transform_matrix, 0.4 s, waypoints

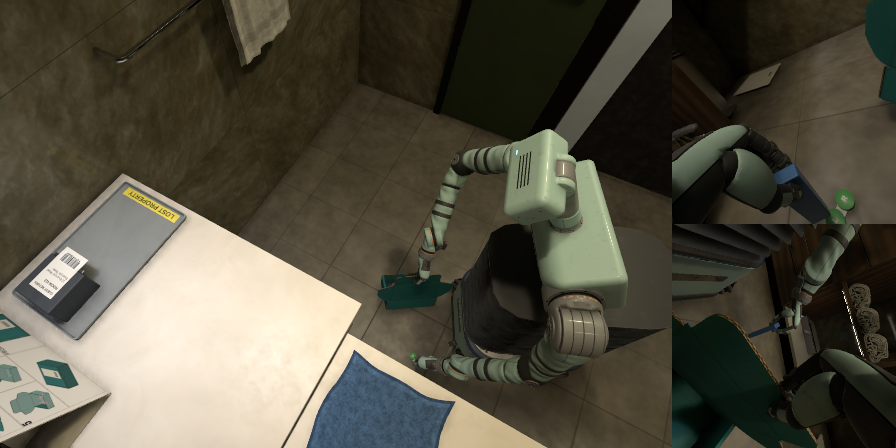R 423 -91 301, 34 3 -94, -8 100 1, 0, tips 12 34 104, 17 43 105, 4 44 104. L 380 190 164, 2 -28 -96, -99 -15 2, 10, tips 11 -27 104, 17 -49 105, 3 -51 106. Base. Camera 652 501 1757, 6 -49 -87, -100 -9 -2
right matrix: -0.937 -0.079 0.339 0.423 -0.072 0.997 0.034 -0.091 -0.341 0.008 -0.940 0.301; gripper: 0.000; thumb: 0.012 0.034 0.104; index: 0.017 0.043 0.105; middle: 0.004 0.044 0.104
left matrix: 0.155 -0.988 0.023 0.380 -0.946 -0.155 -0.284 0.190 0.284 0.022 -0.958 0.164; gripper: 0.010; thumb: 0.011 -0.027 0.104; index: 0.017 -0.049 0.105; middle: 0.003 -0.051 0.106
base: 0.000 0.000 0.000

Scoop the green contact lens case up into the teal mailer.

right matrix: -0.932 -0.134 0.337 0.430 -0.122 0.991 0.057 -0.171 -0.342 0.012 -0.940 0.298; thumb: 0.015 0.059 0.091; index: 0.016 0.026 0.096; middle: 0.004 0.038 0.101
left matrix: 0.155 -0.988 0.023 0.400 -0.946 -0.155 -0.284 0.205 0.284 0.022 -0.959 0.165; gripper: 0.000; thumb: 0.014 -0.048 0.096; index: 0.017 -0.034 0.099; middle: 0.004 -0.043 0.102
